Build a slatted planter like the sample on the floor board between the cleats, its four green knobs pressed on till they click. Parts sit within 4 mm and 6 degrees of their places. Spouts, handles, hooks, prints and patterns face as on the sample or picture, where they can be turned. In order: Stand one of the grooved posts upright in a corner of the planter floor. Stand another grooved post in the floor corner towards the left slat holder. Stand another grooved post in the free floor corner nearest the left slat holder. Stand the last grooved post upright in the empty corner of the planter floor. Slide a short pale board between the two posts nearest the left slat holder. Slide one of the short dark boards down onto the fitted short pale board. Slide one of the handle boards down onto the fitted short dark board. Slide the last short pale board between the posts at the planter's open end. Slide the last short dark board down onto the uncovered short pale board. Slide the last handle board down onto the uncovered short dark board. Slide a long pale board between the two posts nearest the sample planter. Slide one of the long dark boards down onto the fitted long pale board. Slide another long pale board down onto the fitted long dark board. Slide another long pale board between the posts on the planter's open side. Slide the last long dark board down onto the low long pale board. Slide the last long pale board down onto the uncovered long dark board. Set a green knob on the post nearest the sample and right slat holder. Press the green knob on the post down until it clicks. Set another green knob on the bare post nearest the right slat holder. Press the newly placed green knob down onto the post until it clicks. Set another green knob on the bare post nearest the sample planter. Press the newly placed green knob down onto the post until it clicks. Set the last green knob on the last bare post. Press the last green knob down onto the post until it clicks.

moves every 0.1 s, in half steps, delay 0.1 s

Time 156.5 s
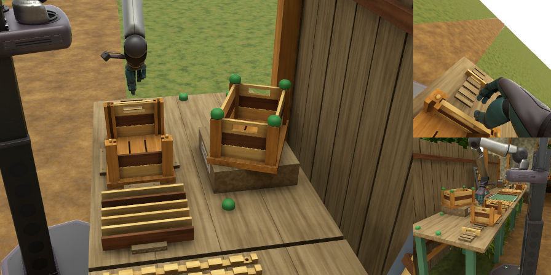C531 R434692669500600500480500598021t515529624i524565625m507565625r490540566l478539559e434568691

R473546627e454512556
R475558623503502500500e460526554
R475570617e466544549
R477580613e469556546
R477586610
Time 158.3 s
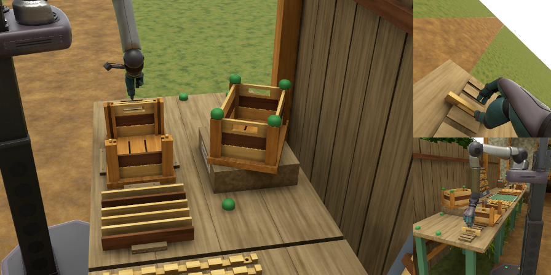C531 R425721716500600501481499598021t515529624i524565625m507565625r490540566l478539559e420586709

hold
hold
R500498497
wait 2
R500510497
R499522496500502500500
R497536497
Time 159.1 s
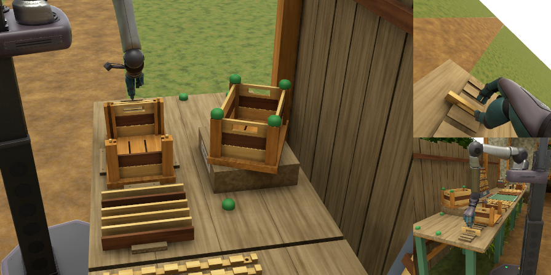C531 R426722716500600501481499598021t515529624i524565625m507565625r490540566l478539559e420587709

R497542497t500506500i500495500m500495500
R497540497
R499530498i500495500m500495500e498532501
R499518498t500505500i500494500m500495500e494520502
Rt500505500i500495500m500495500
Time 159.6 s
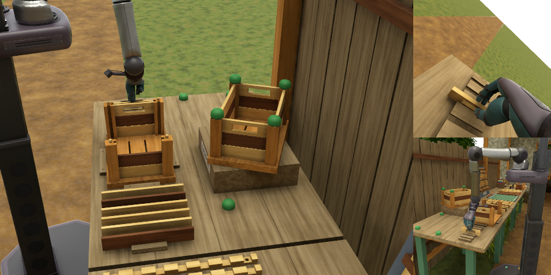C531 R425729716500600500482500598010t515535624i524560626m507560625r490540566l478539559e421594709

Rt500503500i500494500m500495500
Rt501505498i499497499m499498499
Rt501513495i499495497m499495497r500500498l501500498
Rt502521492i498492496m499493496r500500497
Rt502521492i498491496m500492496l501501497
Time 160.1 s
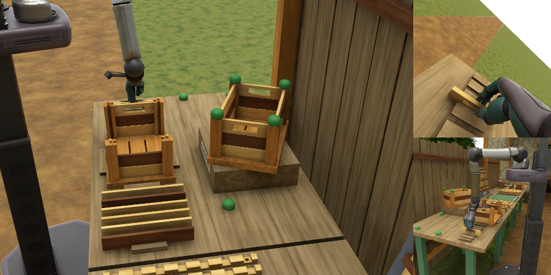C531 R425730716500600500482500598006t515536624i524557625m506557625r490540565l479539559e420595709

Ri498490496m500491495r500500497
R500488497r500500497l501500498
R500476497l500500498
R501454492r500500497l500500498
R502430485
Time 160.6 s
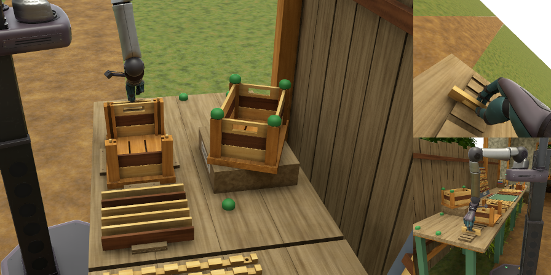C531 R425728716500600500482500598005t515537624i524557625m507557625r490540561l479540555e420592709

R505408469499498498500r500501497l500501498
R507394454497498500500
R511390434496500498500e498402486
R514390419494500500500r500501498l500501498e502406477
R516392406e505412472
